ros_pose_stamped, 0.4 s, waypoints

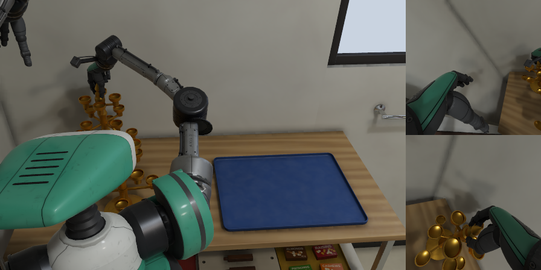R 696 -253 299, -1 -1 -100, 100 7 -1, 22, tips 16 31 124, 24 69 125, 6 68 125, -10 40 63, -21 39 57. L 478 -5 586, 11 3 -99, -95 -28 -12, 96, tips 15 12 123, 21 -106 124, 4 -106 125, -13 -107 122, -28 -104 102. Base. Camera -484 89 967, 68 -44 -58, -54 -84 1
right_pose: {position: {x: 0.6956, y: -0.2527, z: 0.2986}, orientation: {x: -0.684, y: -0.730, z: 0.007, w: 0.000}}
right_gripper: {position: 0.0222}
right_thumb: {thumb_x: 0.0158, thumb_y: 0.0312, thumb_z: 0.1238}
right_index: {index_x: 0.0240, index_y: 0.0688, index_z: 0.1254}
right_middle: {middle_x: 0.0062, middle_y: 0.0679, middle_z: 0.1247}
right_ring: {ring_x: -0.0100, ring_y: 0.0402, ring_z: 0.0633}
right_little: {little_x: -0.0211, little_y: 0.0390, little_z: 0.0572}
left_pose: {position: {x: 0.4780, y: -0.0050, z: 0.5864}, orientation: {x: -0.800, y: 0.597, z: -0.034, w: 0.047}}
left_gripper: {position: 0.0960}
left_thumb: {thumb_x: 0.0151, thumb_y: 0.0120, thumb_z: 0.1231}
left_index: {index_x: 0.0211, index_y: -0.1057, index_z: 0.1242}
left_middle: {middle_x: 0.0040, middle_y: -0.1062, middle_z: 0.1253}
left_ring: {ring_x: -0.0125, ring_y: -0.1069, ring_z: 0.1216}
left_little: {little_x: -0.0281, little_y: -0.1044, little_z: 0.1022}
base: {forward: 0.0000, left: 0.0000, turn_left: 0.000}

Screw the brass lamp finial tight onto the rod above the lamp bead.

right_pose: {position: {x: 0.6958, y: -0.2521, z: 0.3001}, orientation: {x: -0.572, y: -0.820, z: -0.001, w: 0.000}}
right_gripper: {position: 0.0050}
right_thumb: {thumb_x: 0.0168, thumb_y: 0.0461, thumb_z: 0.1188}
right_index: {index_x: 0.0230, index_y: 0.0598, index_z: 0.1234}
right_middle: {middle_x: 0.0061, middle_y: 0.0599, middle_z: 0.1227}
right_ring: {ring_x: -0.0099, ring_y: 0.0405, ring_z: 0.0589}
right_little: {little_x: -0.0203, little_y: 0.0403, little_z: 0.0543}
left_pose: {position: {x: 0.4781, y: -0.0039, z: 0.5864}, orientation: {x: -0.800, y: 0.597, z: -0.035, w: 0.047}}
base: {forward: 0.0002, left: 0.0001, turn_left: 0.000}
